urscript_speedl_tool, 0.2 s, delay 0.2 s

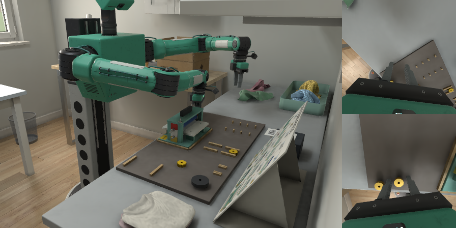R 148 520 1360, 0 100 0, -28 0 -96, 43. L 354 362 1401, -1 100 0, 24 0 -97, 32. Base. Camera 546, 0 36 93, 100 -1 0

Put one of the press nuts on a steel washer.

speedl(in_tool([0.000, -0.003, -0.001, 0.00, 0.02, 0.00]), a=5) # right
rq_move(242) # right
speedl(in_tool([0.000, 0.000, 0.000, 0.00, 0.00, 0.00]), a=5) # left
rq_move(180) # left
set_base([0.000, 0.000, 0.00])
